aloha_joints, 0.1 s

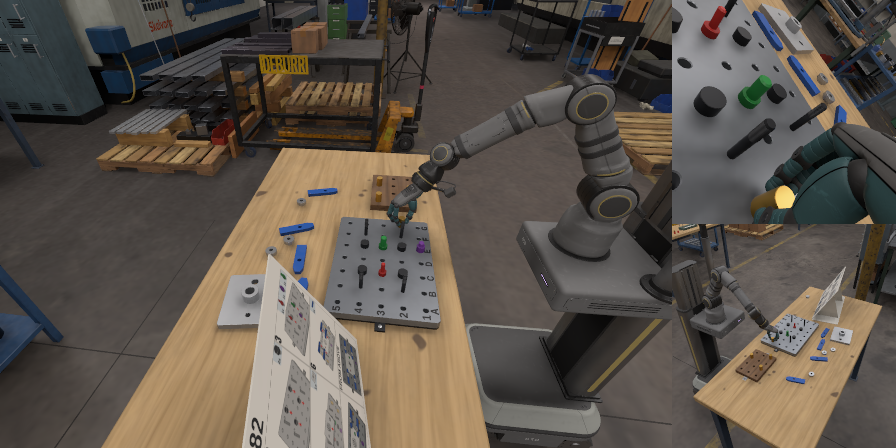R joints 8 24 -1 105 45 24 -65, 552 -19 48, 0 0 -100, 95 32 0, 13, tips 13 23 104, 17 48 106, 3 50 105. Torso joints 506. Base. Camera 656 762 633, 9 -79 -61, -99 -10 -1
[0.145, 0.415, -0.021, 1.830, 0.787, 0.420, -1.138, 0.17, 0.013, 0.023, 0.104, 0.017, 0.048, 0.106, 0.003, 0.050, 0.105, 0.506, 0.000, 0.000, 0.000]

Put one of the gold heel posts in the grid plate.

[0.149, 0.418, -0.018, 1.831, 0.791, 0.416, -1.144, 0.17, 0.013, 0.022, 0.104, 0.017, 0.049, 0.106, 0.003, 0.051, 0.105, 0.506, 0.000, 0.000, 0.000]
